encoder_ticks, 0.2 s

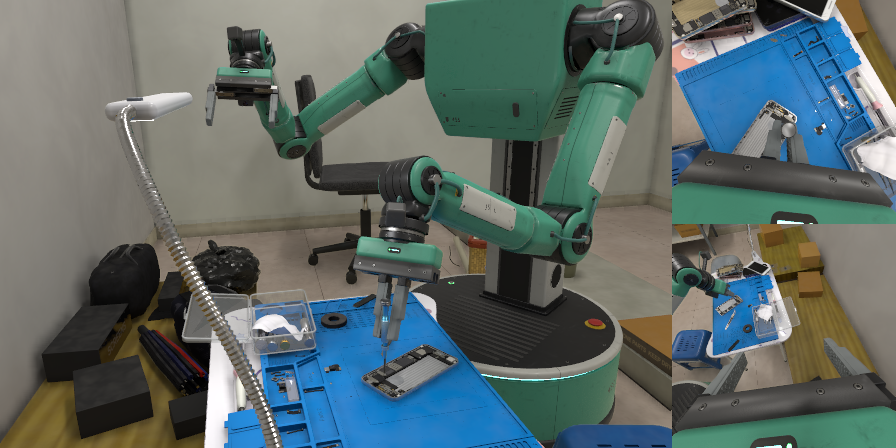R joints 34 47 -11 118 -108 83 -11, 593 -278 329, 54 50 -68, 73 -68 8, 110. L joints 29 -2 -13 87 -10 -91 29, 707 179 74, 45 15 -88, 32 -95 0, 9. Torso joints 387. Camera 1198 578 410, -68 -68 -28, -70 71 -3
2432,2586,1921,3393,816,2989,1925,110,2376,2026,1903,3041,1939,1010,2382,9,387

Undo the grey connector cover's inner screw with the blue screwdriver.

2433,2586,1920,3392,816,2990,1925,110,2391,1982,1919,2998,1844,982,2527,0,387
